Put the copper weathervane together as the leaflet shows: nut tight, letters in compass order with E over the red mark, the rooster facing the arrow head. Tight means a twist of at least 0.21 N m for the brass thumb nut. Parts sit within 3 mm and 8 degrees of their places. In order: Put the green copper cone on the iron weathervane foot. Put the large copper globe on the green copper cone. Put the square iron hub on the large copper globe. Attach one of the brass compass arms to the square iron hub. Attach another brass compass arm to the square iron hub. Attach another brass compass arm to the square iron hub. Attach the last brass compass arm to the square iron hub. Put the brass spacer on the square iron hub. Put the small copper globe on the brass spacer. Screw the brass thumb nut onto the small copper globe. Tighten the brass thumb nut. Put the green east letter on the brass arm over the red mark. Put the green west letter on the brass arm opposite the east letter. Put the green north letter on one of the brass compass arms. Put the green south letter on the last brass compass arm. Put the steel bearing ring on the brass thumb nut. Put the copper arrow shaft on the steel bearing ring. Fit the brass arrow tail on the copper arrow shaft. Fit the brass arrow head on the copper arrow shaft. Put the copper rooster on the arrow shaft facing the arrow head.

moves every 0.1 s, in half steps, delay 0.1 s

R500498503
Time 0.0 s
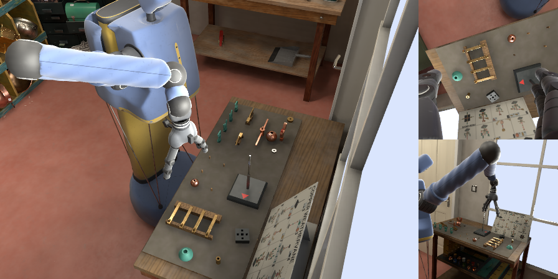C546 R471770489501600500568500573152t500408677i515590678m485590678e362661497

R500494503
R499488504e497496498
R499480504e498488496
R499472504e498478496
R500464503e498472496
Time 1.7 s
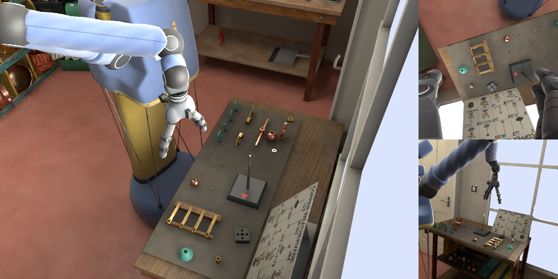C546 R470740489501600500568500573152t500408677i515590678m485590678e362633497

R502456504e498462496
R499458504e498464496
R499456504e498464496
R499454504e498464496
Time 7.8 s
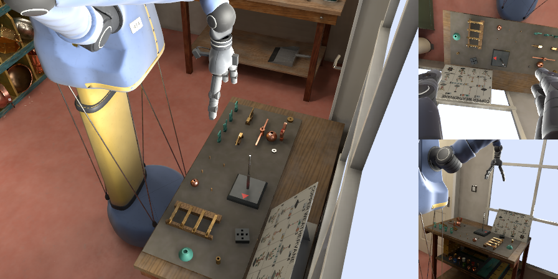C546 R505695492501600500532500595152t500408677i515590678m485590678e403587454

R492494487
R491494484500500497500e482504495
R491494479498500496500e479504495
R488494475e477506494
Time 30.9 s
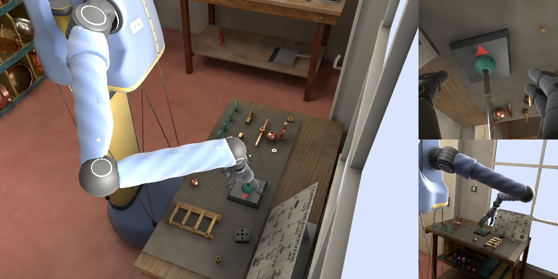C546 R527817503517592535423491563134t500420677i515578679m485577678e416715430

R523418558496518502500t500507500i500489500m500487500
R535442576496526502500t500507500i500488500m500487500
R541472592496532502500t500507500i500487500m500487500
R543498596497534500500t500508500i500488500m500487500
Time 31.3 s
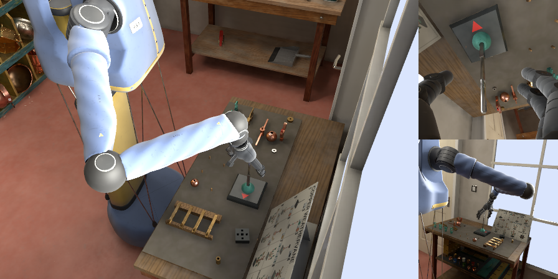C546 R532800514521593530433492573111t500429677i515564678m485562678e423711431

R542518598496536499500t500508500i500488500m500488500
R538530595496534499500t500509500i500489500m500495500
R539536594496534499500t500509500i500495500m500495500e586544551
R539540594497534500500t500510500i500496500e587542556
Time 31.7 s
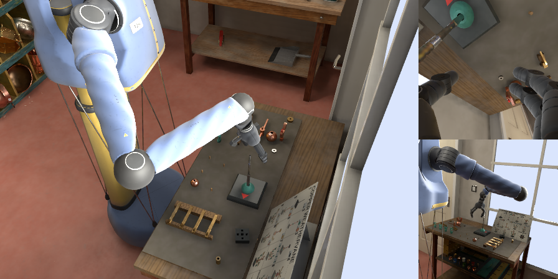C546 R541803534528594521454493588088t500439677i515550678m485548678e441720440

R539540594497534500500t500510500e590542563
R539540594496534499500t500499500i500498500m500498500e591540569
R539540594496534499500t500504500i500494500m500494500e600516570
R539540594496532499500t500501500i500499500m500499500e604502575
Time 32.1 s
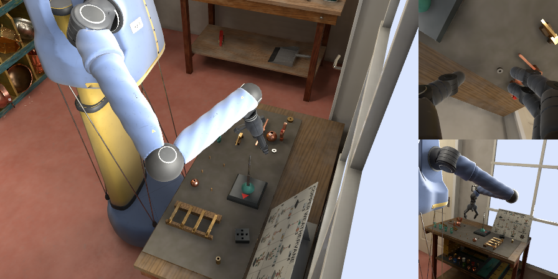C546 R550813553532594512478495597075t500449677i515546678m485546678e461728454

R539538591496532499500t500509500i500496500m500496500e607488580
R538540592498534499500t500503500i500502500m500503500e602494591
R538538588498534499500t500502500m500502500e599484592
R536536581498530499500e588488594
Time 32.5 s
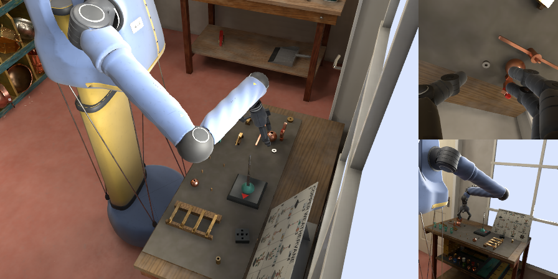C546 R558822572534594502502497600067t500453677i515543678m485543678e483727473

R529528570498524499500e575482584
R519520553498518499500e554484565
R511510532498512499500e532494542
R504504515
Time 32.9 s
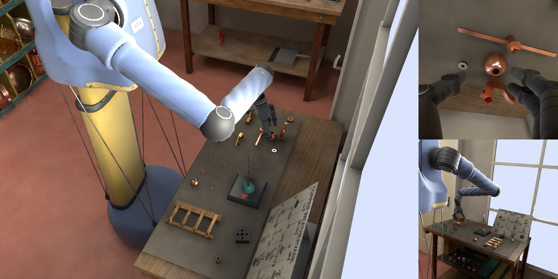C546 R564829587534594495521498598070t500453677i515545678m485545678e500724491

hold
R499496502
hold
hold
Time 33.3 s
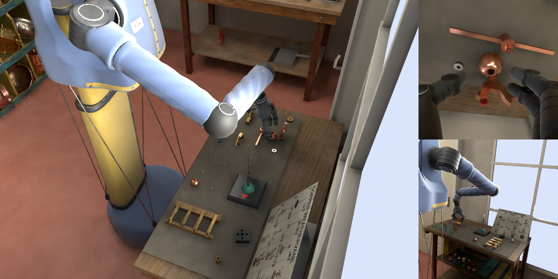C546 R565829588534594494523498597070t500453677i515545678m485545678e501724494

hold
R499498504
hold
hold
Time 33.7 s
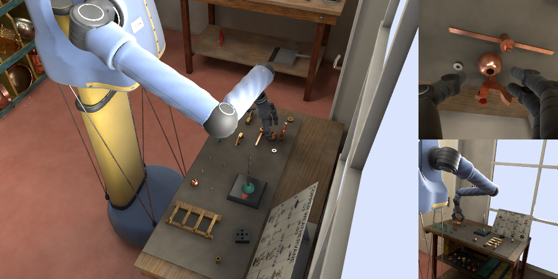C546 R565829589534594494523498597070t500453677i515545678m485545678e501724494

hold
R502516504
R503534507
R501540506
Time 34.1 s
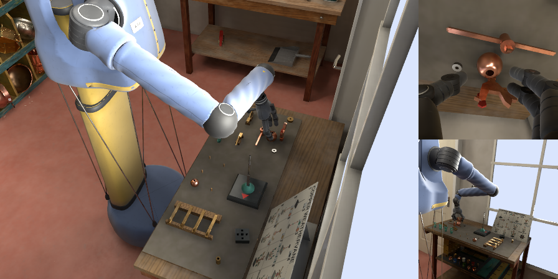C546 R566832589534594494523498597070t500453677i515545678m485545678e501725494

R499536504
R498532503
R497528500
R497516500
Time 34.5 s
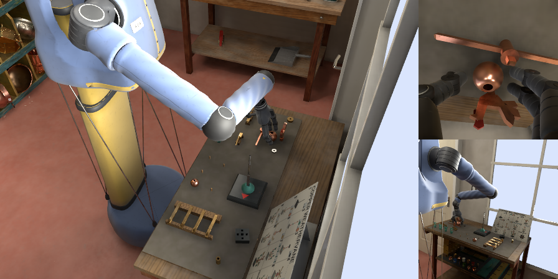C546 R566840589534594494523498597070t500453677i515545678m485545678e500730496

hold
hold
Rt500504500i500496500m500496500
Rt500505500i500495500m500495500
Rt500505500
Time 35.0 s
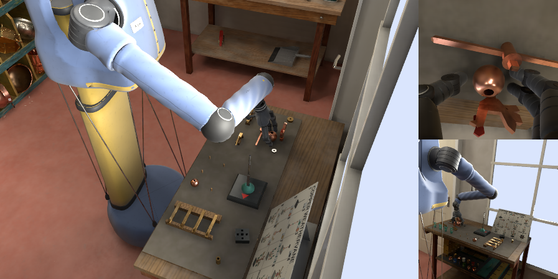C546 R566842589534594494523498597069t500453677i515545678m485545678e499731496

Rt500505500i500495500m500495500
Rt500505500i500495500m500495500
Rt500505500i500495500m500495500
Rt500505500i500495500m500495500
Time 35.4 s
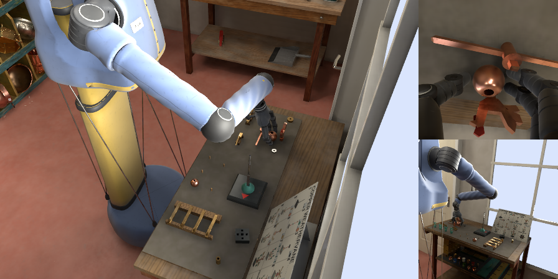C546 R566842589534594494523498597057t500459677i515539678m485539678e499731496

Rt500505500i500495500m500495500
Rt500506500i500495500m500495500
Rt500506500i500495500m500495500
Rt500500499i500495500m500501500
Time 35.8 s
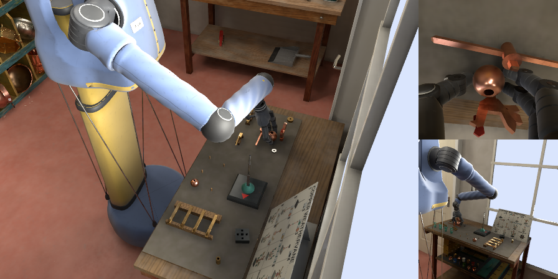C546 R566842589534594494523498597046t500465677i515533678m485534678e499731496

Rt500505498i500497499m500497499
Rt500509497i500494498m500494498
Rt500514497i500492498m500490498
hold
Ri500491498
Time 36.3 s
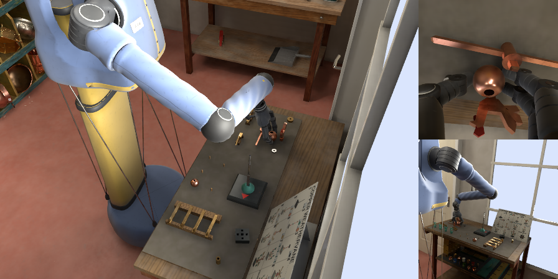C546 R566842589534594494523498597043t500467676i515532678m485533678e499731496

hold
hold
R499476502e505484496
R498452499
R494434488500496500500
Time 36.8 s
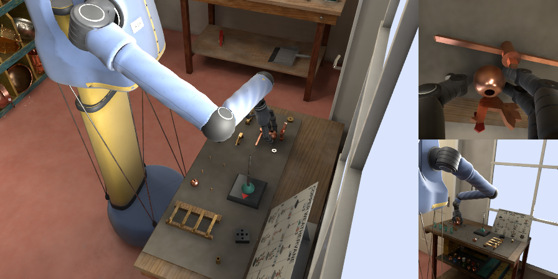C546 R566839589534594494523498597043t500467676i515532678m485533678e499730496

R485428472500492500500
R475426448500486500500
R467428428499482502500e456448413
R461430419499478502500e443446404
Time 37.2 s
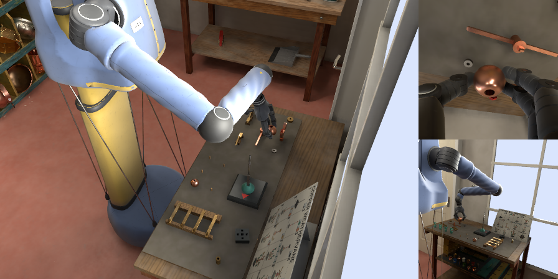C546 R562824581535594497516498599043t500467676i515532678m485533678e497721486

R461430419499478502500e436448404
R461432419500478503500e428450408
R465432421502478501500e423450414
R465432421500478500500e416452414
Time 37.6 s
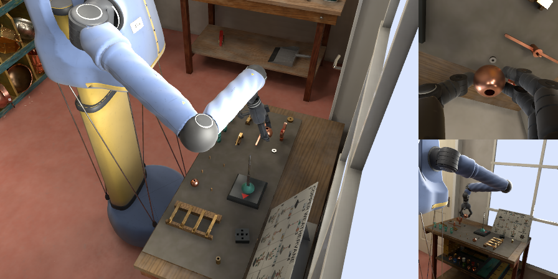C546 R554810563535594502499498600043t500467676i515532678m485533678e485710466

R463430420500478500500e413452422
R461430419500478503500e408450423
R463430420500478503500e406452429
R463432420500478500500e401456435
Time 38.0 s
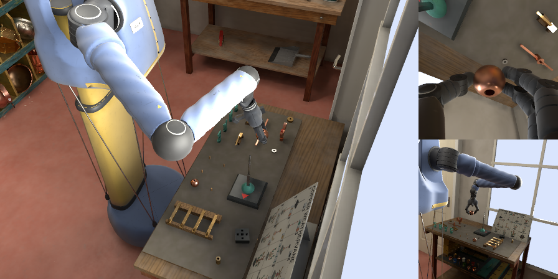C546 R547796545534594508483498599043t500467676i515532678m485533678e467699449

R463430420500478500500e399456442
R463430420502478501500e396458446
R466430420500478503500e401456453
R463432420499478502500
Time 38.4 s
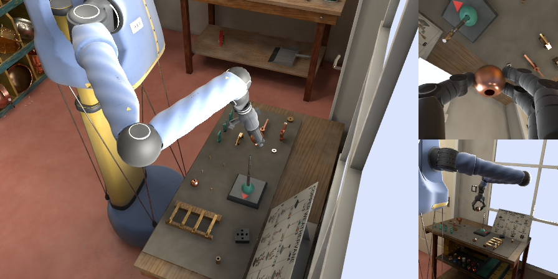C546 R539781528532594514467497595043t500467676i515532678m485533678e447689435

R465432424500480500500
R468450431500482500500
R474476443500484503500
R486508468
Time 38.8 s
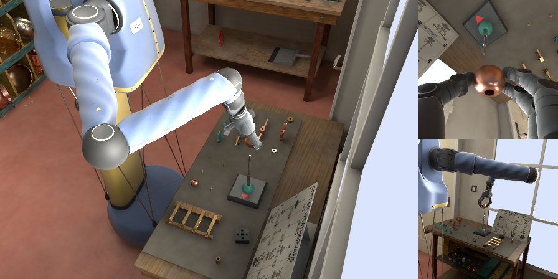C546 R532770512530594518454498589043t500467676i515532678m485533678e427682428

R497528490500498500500
R500524503
R499506504
hold
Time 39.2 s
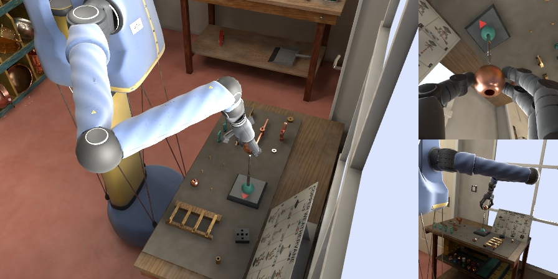C546 R532774509529594519452497588043t500467676i515532678m485533678e423684427

R496496502
hold
hold
R501518506e502502501
